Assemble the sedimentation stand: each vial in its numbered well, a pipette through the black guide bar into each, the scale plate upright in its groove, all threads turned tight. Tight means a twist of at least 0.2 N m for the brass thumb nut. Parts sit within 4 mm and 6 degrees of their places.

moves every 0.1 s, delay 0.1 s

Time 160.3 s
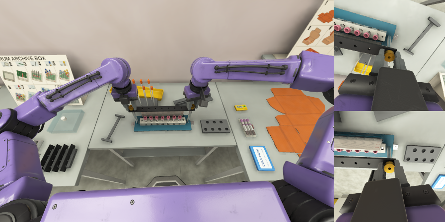C556 R528623341500600500600500507026e595542299 L454622339499600500400500509025e387582292 E497556

R500500500500574500500 L501500500500573499500
R500500500500574500500e485476493 L501500500500572499500e506522500
R500500500500574500500 L501500500500572499500
R500500500500574500500e482475492 L501500500499573499500e508523500
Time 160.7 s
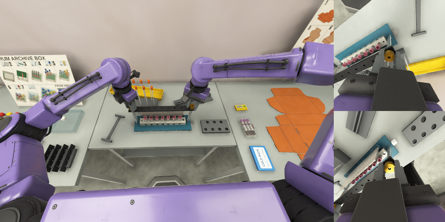C556 R528623341500600500576500435026e590535297 L454622339499600500435500576025e388588292 E497556

R500500500500574500500 L501500500499573499500
R500500499500570500500e471469489 L501500500499570499500
R500500500500552500500 L501500500499551499500
R500500500501531500500 L501500500500531499500
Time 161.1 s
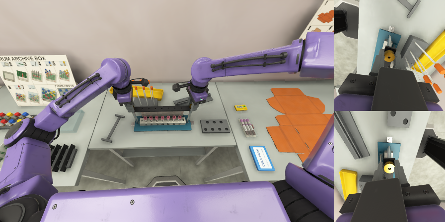C556 R528623341500600500513500401026e583526294 L454623339500600500501500600025e390594292 E497556

hold
hold
L501500500500501500500
hold
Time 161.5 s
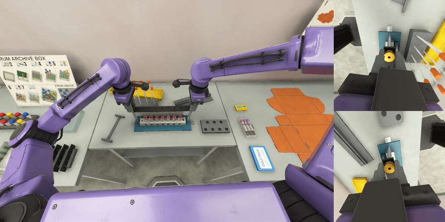C556 R528623341500600500501500400026e581525293 L454623339500600500513500599025e391595292 E497556

R500500500500500500500
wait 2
R500500500500487500511e495497498 L501500500500487500512
R500500500500473500500 L501500500500473500500
R501500500500453500500 L501500500500453500500e496488501
R501500500500439500500 L501500500500438500500
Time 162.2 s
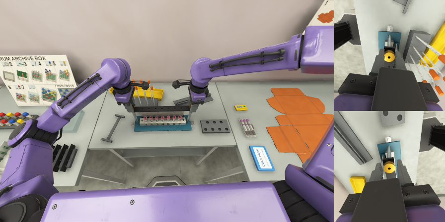C556 R528623341500600500516500401037e581525293 L454623339500600500498500600025e391593292 E497556

R501500500500429500500e525524509 L501500500500428500500
R501500500500424500500 L501500500500424500500
R501500500500422500500e525529510 L500500500500422501500e493478500
R500500500500422500500 L499499500500421500500
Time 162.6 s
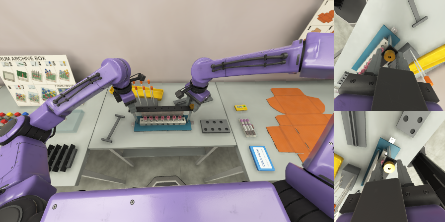C556 R527623341500600500578500438037e588532296 L454623339500600500432500573037e388587292 E497556

R500500500501422500500e521529509 L499500499500421500500e495480500
R500500501501422500500 L500499500500421500500
R501500500501421500500e516528507 L500500500500422500500e496481501
R501500500500421500500 L500499500500422500500
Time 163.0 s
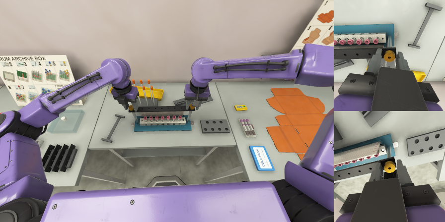C556 R528623341500600500599500516037e594540298 L454623339500600500400500498037e386580292 E497556

R501500500500421499500e513527506 L500500500500422500500e498482499
R500500500500422499500 L500500500500421501500
R500500500500422500500e510525505 L499500500500421501500e499482500
R500500500500422500500 L499500500500421501500
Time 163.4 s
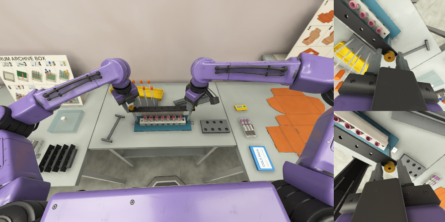C556 R528623341500600500554500584037e598548300 L454623339500600500434500425037e386574291 E497556

R500500500500421500500e508524503 L500500500500421500500e498483500
R500500500500421500500 L500499500500421500500
R500500500500421500500e506523503 L500499500500421500500e500482499
R500500500500422500500 L500499500500421500500
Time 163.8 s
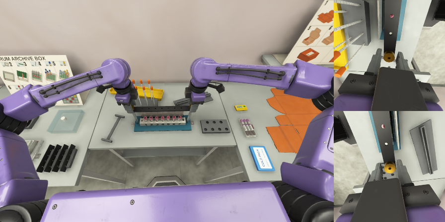C556 R528623341500600500485500599037e600553301 L454623339500600500501500400037e386570291 E497556

R500500500501422500500e505522503 L500500500500422500500e501483498
R500500500501422500500 L500500500500422500500
R500500500500421500500 L500500500500422500500e502482498
R500500500500421500500 L500499500500421500500
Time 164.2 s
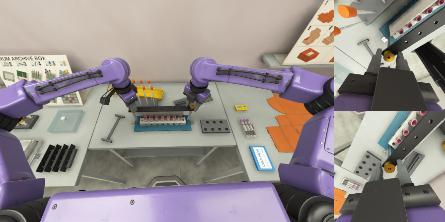C556 R528623341500600500417500555037e601560302 L454623339500600500575500434037e386564291 E497556

R500500500500421500500e502521502 L500500500500421500500e503482498
R500500500500425500500 L500499500500425500500
R500500500500445500500 L500500499500444500500
R500500500500467500500
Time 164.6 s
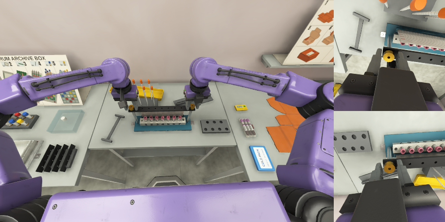C556 R528623341500600500406500467037e602567302 L454623339500600500598500519037e387556290 E497556

hold
hold
hold
hold
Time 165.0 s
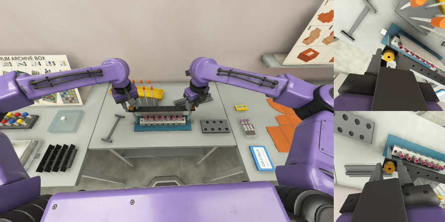C556 R528623341500600500414500449037e602567303 L454623339500600500592500538037e388555290 E497556

R500500500500512500481 L500500500500511500480e499506501
R500500500500526500500 L500500500500525500500
R500500500500544500500e500491499 L500500500500543500500e498512502
R500500500500558500500 L500500501500556500500e497516502
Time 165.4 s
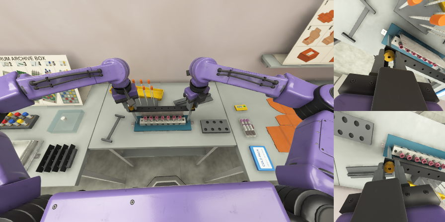C556 R528623341500600500410500457026e602567303 L454623339500600500595500530025e387556290 E497556

R500500500500567500500 L500500501500565500500
R500500500500572500500e498483498 L501500501500569500500e496520502
R500500500500573500500 L501500501500571500490
R500500500500574500500e497482498 L501500500500572500500
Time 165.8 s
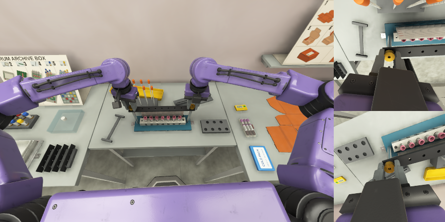C556 R528623341500600500404500530026e601561302 L454623339500600500592500460025e386563291 E497556

R500500500500574500500 L501500500500572500500
R500500500500574500500e496482497 L501500500500572500500e498518503
R500500500500574500500 L501500500499572500500
R500500500500574500500e495481497 L501500500499572500500e500520502
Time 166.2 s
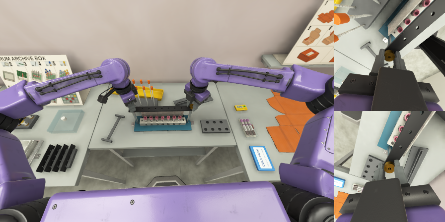C556 R528623341500600500453500588026e600555301 L454623339500600500539500408025e386568291 E497556

R500500500500574500500 L501500500499572499500
R500500500500575500500e494481497 L502500500499572499500e500519501
R500500500500575500500 L502500500499572499500
R500500500500574500500 L502500500499572499500e501518501
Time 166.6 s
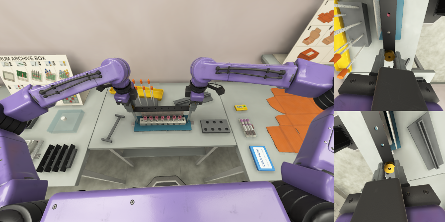C556 R528623341500600500530500596026e598549300 L454623339500600500465500406025e386573291 E497556

R500500500500574500500 L501500499499572499500
R500500500500574500500e490477495 L501500499499572499500e502520501
R500500500500574500500 L501500499499572499500
R500500500500573500500e488477495 L501500499500571500500e503521501
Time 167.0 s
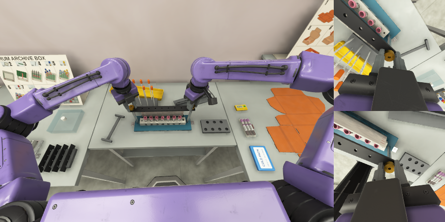C556 R528623341500600500588500547026e595542299 L454623339500600500410500457025e386578291 E497556

R500500500500564500500 L501500499500563500500
R500500500500554500500 L501500499500553500500
R500500500500546500500e490485495 L501500499500546500500
R500500500500540500500 L501500499500540500500
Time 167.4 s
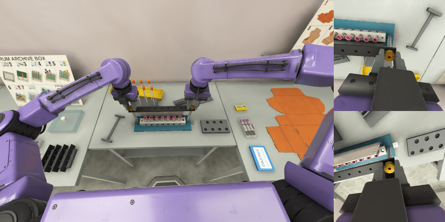C556 R528623341500600500598500482026e591536297 L454623339500600500402500520025e387583292 E497556

R500500500500529500500 L501500499500529500500
hold
R500499499500508500500
hold
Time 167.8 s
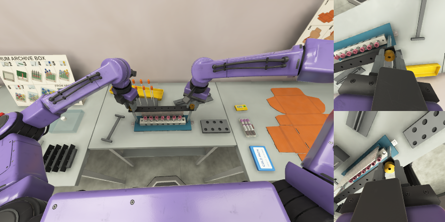C556 R528623341500600500589500454026e589533296 L454623339500600500413500549025e387585292 E497556

hold
hold
R500500500500508500500 L500500499500509500500e502506500
R500500500500515500500e497496499 L500500499499518500500
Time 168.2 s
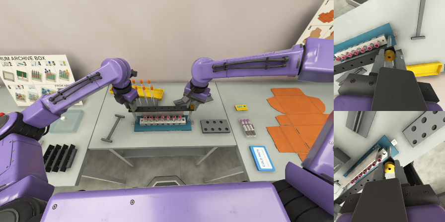C556 R528623341500600500588500452026e589533296 L454623339500600500413500550025e387585291 E497556

R500500500501521500500 L500500499499526500500
R500500499501523500500 L500500499499528500500
R500499499500517500500 L500500499500522499500
R500499499500510500490
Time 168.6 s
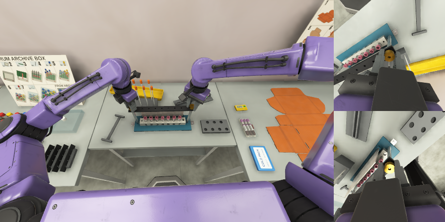C556 R528623341500600500576500436026e587531295 L454623339499600500428500570025e388587292 E497556

hold
L500500499500503500500
hold
hold
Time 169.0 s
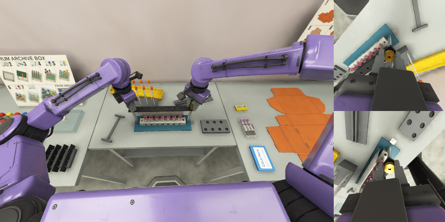C556 R528623341500600500573500432025e587530295 L454623339500600500433500575025e388588291 E497556

R500499499500501500500
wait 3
R500499499500513500500e497497499
R500500499500526500500
R500500499500537500500
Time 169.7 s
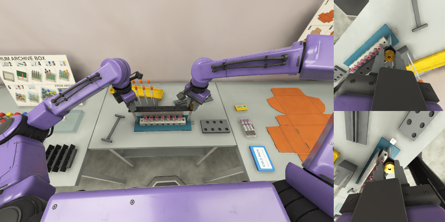C556 R528623341500600500571500430025e587530295 L454623339500600500434500575025e388588291 E497556

R500500499500540500500e486487495
R500500500500493500500 L500500499500500500500
hold
hold
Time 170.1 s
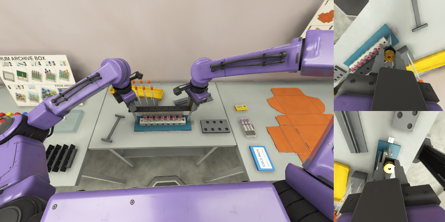C556 R528623341500600500551500414026e585528294 L454623339500600500434500575025e388588292 E497556

hold
hold
L500500499500487500512
L500500499500473500500
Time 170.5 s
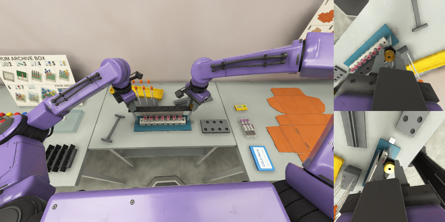C556 R528623341500600500562500422025e585529295 L454623339500600500434500575025e388588291 E497556

L500499500500454500500e497488500
L500499501500440500500
L500499501500430500500
L499500500500429500500e497481500
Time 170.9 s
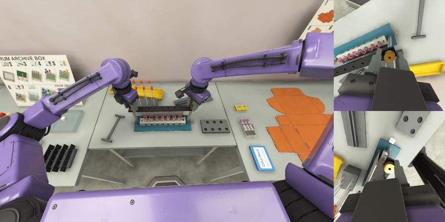C556 R528623341500600500563500422025e585529295 L454623339500600500407500537037e387583292 E497556

L499500500500446500500
L500500500500468500500
hold
L500500500500495500500
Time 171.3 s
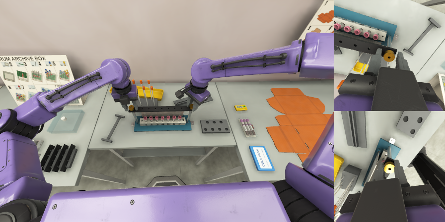C556 R528624341500600500563500422025e585529295 L454623339500600500402500483037e386580291 E497556

hold
hold
hold
L500499499500513500463
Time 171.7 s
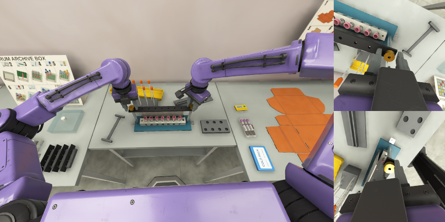C556 R528624341500600500563500422025e585529295 L454623339500600500402500480037e386580291 E497556

L500499499500525500500
L500500500500536500500e501509500
L500500500500539500500
R500500500500500500500 L500500500500492500500e501498501
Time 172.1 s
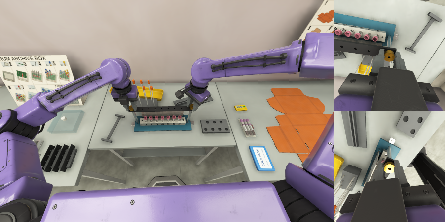C556 R528623341500600500563500422025e585529295 L454623339500600500400500509026e387581291 E497556

hold
hold
hold
hold
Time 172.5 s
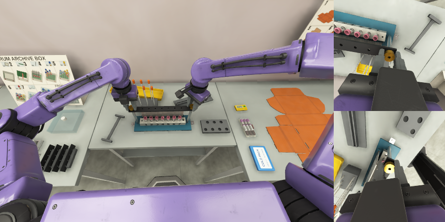C556 R528623341500600500563500422025e585529295 L454623339500600500400500493026e386580292 E497556

R500500500500510500500 L500500500500508500500
R500500500500518500500 L500500500500517500500
R500500500500519500500 L500500499500519500500
hold
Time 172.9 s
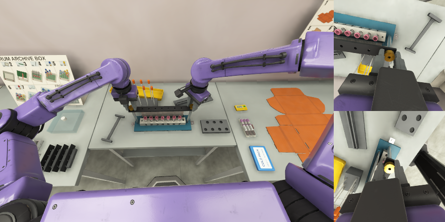C556 R528623341500600500554500416026e584527294 L454623339500600500400500503026e386581292 E497556

hold
L500500500
hold
hold
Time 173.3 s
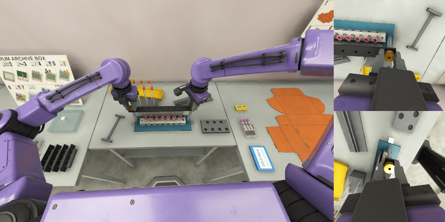C556 R528624341500600500549500413026e583527294 L454623339500600500400500509026e386581292 E497556

R500500500500502500511 L500500500500501500511
hold
R500500500500501500500
hold
hold
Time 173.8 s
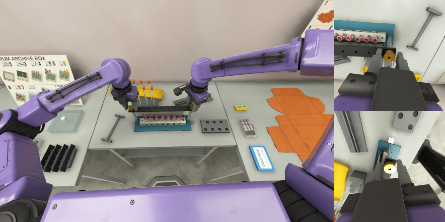C556 R528624341500600500548500412037e583526294 L454623339500600500400500510037e386581291 E497556

hold
R500498500 L500499500
R500493500 L500493500
R501486500500498500500e506498495 L501485501500498500500
R506477500500486500500e515500492 L506472506500487500500
R513472501500473500500e525504490 L514461514500475500500
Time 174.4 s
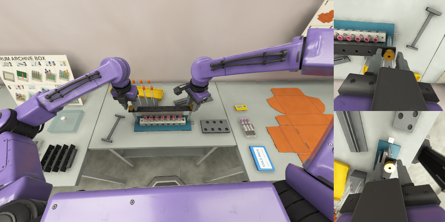C556 R528621341500600500549500413037e585526293 L454621339500600500400500509037e387579292 E497556

R529473504500461500500e536511487 L526456526500467500500
R544478506500455500500e545518485 L537458537500464500500
R558485509500453500500e551525482 L545464545500464500500
R565491510500454500500e552530480 L549471548500464500500
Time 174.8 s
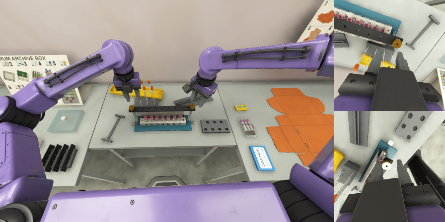C556 R537613343500600500579500438037e597530289 L462608347500600499403500476037e398568300 E497556

R566496510500455499500e547532480 L545482545501464500500
R562498508500457499500e541532480 L539493538501464500500
R553500507500463499500 L527507527501468500500
R542500505500470499500 L516516516501475500500
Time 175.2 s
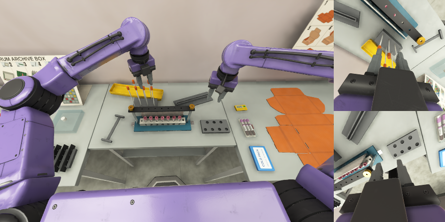C556 R555611345499600500598501481037e610540282 L475603361500600499419499442037e414562307 E497556

R529500504500479499500 L507517508501484500500
R518500502500487499500 L502513504
hold
R504500500
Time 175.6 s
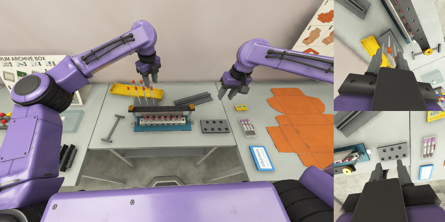C556 R565611347500600500600500504037e615544280 L478607364500600500431500428037e417563308 E497556

hold
hold
hold
hold
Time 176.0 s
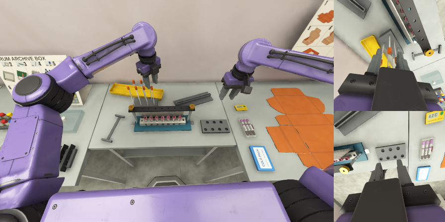C556 R566612347500600500600500505037e615544280 L478607364500600500431500428037e417563308 E497556

L499507499500500500488e499506501
L499513499e498510501
L499520499e497514501
L500523500e498514501
L500519500e497511500
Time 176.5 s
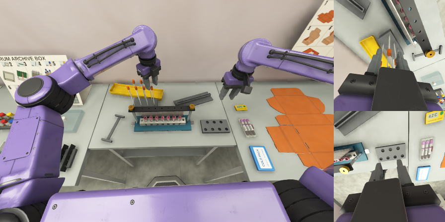C556 R566611347500600500600500505037e615544280 L478611364500600500431500428037e416566308 E497556

L500513500e498509500
Le499504500
R500500500 L500502500500499500483
L500501500
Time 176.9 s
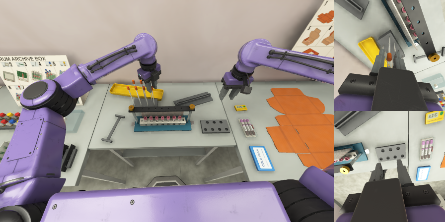C556 R566612347500600500600500505037e615544280 L478616364500600500431500428012e416569308 E497556

hold
L500500500500500500500
hold
L500494500
L500485500
